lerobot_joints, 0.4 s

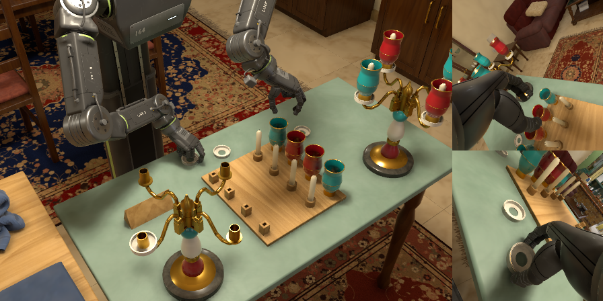R joints 45 30 -120 115 -12 -72 99, 270 -34 15, 0 1 -100, 92 40 0, 53, tips 12 6 105, 20 72 105, 5 71 105, -8 34 56, -18 33 50. L joints 116 1 -129 83 87 -77 124, 578 33 330, 3 2 -100, -70 -71 -4, 37, tips 12 -14 104, 20 -64 105, 5 -64 105, -8 -34 55, -18 -33 50. Torso joints 819. Base. Camera 1187 -771 1090, -53 52 -67, 70 71 -1
{"right_j1.pos": 45.2, "right_j2.pos": 29.8, "right_j3.pos": -120.0, "right_j4.pos": 115.5, "right_j5.pos": -11.6, "right_j6.pos": -71.8, "right_j7.pos": 98.7, "right_grip.pos": 65, "right_thumb_x.pos": 12.4, "right_thumb_y.pos": 6.4, "right_thumb_z.pos": 104.6, "right_index_x.pos": 19.9, "right_index_y.pos": 71.7, "right_index_z.pos": 105.4, "right_middle_x.pos": 5.3, "right_middle_y.pos": 71.4, "right_middle_z.pos": 105.5, "right_ring_x.pos": -8.1, "right_ring_y.pos": 33.5, "right_ring_z.pos": 55.7, "right_little_x.pos": -17.7, "right_little_y.pos": 32.6, "right_little_z.pos": 49.7, "left_j1.pos": 115.7, "left_j2.pos": 1.0, "left_j3.pos": -128.7, "left_j4.pos": 83.3, "left_j5.pos": 86.9, "left_j6.pos": -77.2, "left_j7.pos": 123.6, "left_grip.pos": 46, "left_thumb_x.pos": 12.1, "left_thumb_y.pos": -14.4, "left_thumb_z.pos": 104.0, "left_index_x.pos": 20.4, "left_index_y.pos": -64.4, "left_index_z.pos": 105.4, "left_middle_x.pos": 4.7, "left_middle_y.pos": -64.4, "left_middle_z.pos": 105.1, "left_ring_x.pos": -8.3, "left_ring_y.pos": -33.8, "left_ring_z.pos": 55.2, "left_little_x.pos": -18.2, "left_little_y.pos": -32.6, "left_little_z.pos": 50.1, "t1.pos": 819.0, "forward.pos": 0.0, "left.pos": 0.0, "turn_left.pos": 0.0}

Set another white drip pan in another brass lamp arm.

{"right_j1.pos": 45.1, "right_j2.pos": 29.7, "right_j3.pos": -120.0, "right_j4.pos": 114.9, "right_j5.pos": -11.5, "right_j6.pos": -71.5, "right_j7.pos": 98.6, "right_grip.pos": 43, "right_thumb_x.pos": 12.8, "right_thumb_y.pos": 21.0, "right_thumb_z.pos": 103.7, "right_index_x.pos": 19.2, "right_index_y.pos": 62.9, "right_index_z.pos": 105.4, "right_middle_x.pos": 5.3, "right_middle_y.pos": 65.3, "right_middle_z.pos": 104.3, "right_ring_x.pos": -8.1, "right_ring_y.pos": 33.5, "right_ring_z.pos": 51.1, "right_little_x.pos": -16.8, "right_little_y.pos": 32.7, "right_little_z.pos": 46.8, "left_j1.pos": 115.7, "left_j2.pos": 1.0, "left_j3.pos": -128.7, "left_j4.pos": 83.3, "left_j5.pos": 86.9, "left_j6.pos": -77.2, "left_j7.pos": 123.5, "left_grip.pos": 47, "left_thumb_x.pos": 12.1, "left_thumb_y.pos": -14.5, "left_thumb_z.pos": 104.0, "left_index_x.pos": 20.4, "left_index_y.pos": -63.8, "left_index_z.pos": 105.3, "left_middle_x.pos": 4.7, "left_middle_y.pos": -64.0, "left_middle_z.pos": 105.0, "left_ring_x.pos": -8.3, "left_ring_y.pos": -33.9, "left_ring_z.pos": 55.3, "left_little_x.pos": -18.0, "left_little_y.pos": -32.5, "left_little_z.pos": 50.1, "t1.pos": 819.0, "forward.pos": 0.0, "left.pos": 0.0, "turn_left.pos": 0.0}
